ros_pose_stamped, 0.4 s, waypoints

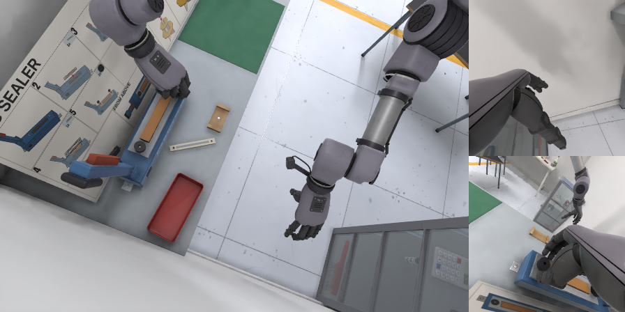R 302 -386 86, 0 0 -100, 38 92 0, 34, tips 15 22 124, 23 71 125, 5 71 126, -11 41 66, -27 38 60. L 569 -19 -3, 0 0 -100, -100 0 0, 96, tips 15 12 123, 26 -105 124, 5 -106 125, -16 -106 122, -40 -102 103. Base. Camera 674 -308 774, -29 14 -95, -10 98 18
right_pose: {position: {x: 0.3019, y: -0.3861, z: 0.0864}, orientation: {x: 0.195, y: 0.981, z: 0.000, w: 0.000}}
right_gripper: {position: 0.0335}
right_thumb: {thumb_x: 0.0149, thumb_y: 0.0224, thumb_z: 0.1243}
right_index: {index_x: 0.0227, index_y: 0.0712, index_z: 0.1253}
right_middle: {middle_x: 0.0050, middle_y: 0.0707, middle_z: 0.1255}
right_ring: {ring_x: -0.0114, ring_y: 0.0406, ring_z: 0.0660}
right_little: {little_x: -0.0271, little_y: 0.0378, little_z: 0.0599}
left_pose: {position: {x: 0.5689, y: -0.0187, z: -0.0030}, orientation: {x: -0.707, y: 0.707, z: 0.000, w: 0.000}}
left_gripper: {position: 0.0960}
left_thumb: {thumb_x: 0.0150, thumb_y: 0.0120, thumb_z: 0.1231}
left_index: {index_x: 0.0259, index_y: -0.1054, index_z: 0.1244}
left_middle: {middle_x: 0.0050, middle_y: -0.1062, middle_z: 0.1253}
left_ring: {ring_x: -0.0161, ring_y: -0.1063, ring_z: 0.1217}
left_little: {little_x: -0.0397, little_y: -0.1020, little_z: 0.1032}
base: {forward: 0.0000, left: 0.0000, turn_left: 0.000}

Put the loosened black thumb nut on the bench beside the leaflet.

right_pose: {position: {x: 0.3012, y: -0.3866, z: 0.0867}, orientation: {x: 0.570, y: 0.822, z: -0.002, w: 0.001}}
right_thumb: {thumb_x: 0.0152, thumb_y: 0.0226, thumb_z: 0.1241}
right_index: {index_x: 0.0228, index_y: 0.0714, index_z: 0.1254}
right_middle: {middle_x: 0.0050, middle_y: 0.0709, middle_z: 0.1256}
right_ring: {ring_x: -0.0113, ring_y: 0.0408, ring_z: 0.0661}
right_little: {little_x: -0.0271, little_y: 0.0378, little_z: 0.0601}
left_pose: {position: {x: 0.5678, y: -0.0189, z: -0.0033}, orientation: {x: -0.707, y: 0.707, z: 0.000, w: 0.000}}
base: {forward: 0.0001, left: -0.0001, turn_left: 0.000}
